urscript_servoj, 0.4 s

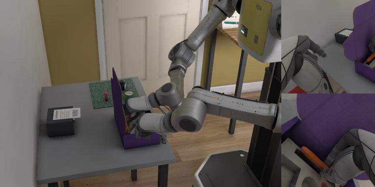R joints 45 4 -71 71 -20 -85 78, 679 56 54, 37 -32 -87, 92 1 39, 2, tips 16 37 134, 17 63 136, 7 47 71, -11 46 63. L joints 28 67 -31 105 86 -40 8, 652 327 185, 3 -42 -91, -89 40 -21, 74, tips 9 10 133, 16 -112 134, 7 -47 80, -11 -43 72. Torso joints 757. Base. Camera 870 1214 898, -18 -84 -52, -98 22 0
servoj([0.7814, 0.0648, -1.2427, 1.2343, -0.3447, -1.4802, 1.3617]) # right
rq_move(251) # right
set_thumb([0.016, 0.037, 0.134]) # right
set_index([0.017, 0.063, 0.136]) # right
set_middle([0.007, 0.047, 0.071]) # right
set_ring([-0.011, 0.046, 0.063]) # right
servoj([0.4857, 1.1671, -0.5416, 1.8290, 1.5033, -0.7040, 0.1413]) # left
rq_move(74) # left
set_thumb([0.009, 0.010, 0.133]) # left
set_index([0.016, -0.112, 0.134]) # left
set_middle([0.007, -0.047, 0.080]) # left
set_ring([-0.011, -0.043, 0.072]) # left
set_torso([0.757])
set_base([0.000, 0.000, 0.0000])

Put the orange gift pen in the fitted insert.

servoj([0.7766, 0.0621, -1.2439, 1.2220, -0.3462, -1.4668, 1.3699]) # right
rq_move(255) # right
set_thumb([0.019, 0.042, 0.132]) # right
set_index([0.018, 0.057, 0.134]) # right
servoj([0.4867, 1.1662, -0.5420, 1.8272, 1.5042, -0.7047, 0.1401]) # left
rq_move(75) # left
set_index([0.016, -0.113, 0.135]) # left
set_ring([-0.010, -0.042, 0.072]) # left
set_base([0.000, 0.000, 0.0002])
